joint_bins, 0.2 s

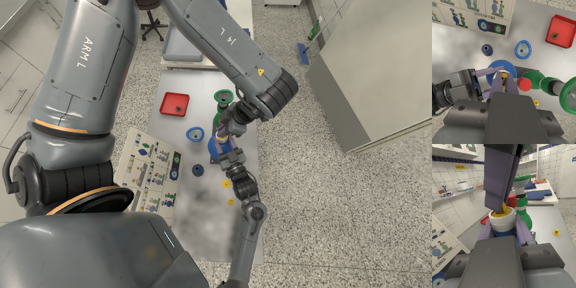R joints -3 -6 -33 101 -39 -13 3, 383 224 953, 33 94 0, 94 -33 0, 47. L joints 128 19 -136 113 -71 37 -58, 381 225 1006, -31 29 -90, 69 72 0, 11. Torso joints 399. Base. Head 49 67. Camera 198 44 1508, 25 29 -92, 76 -65 0

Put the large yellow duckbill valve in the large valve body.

128 128 128 128 128 128 128 99 123 116 125 117 122 136 122 0 128 128 128 128 128 128
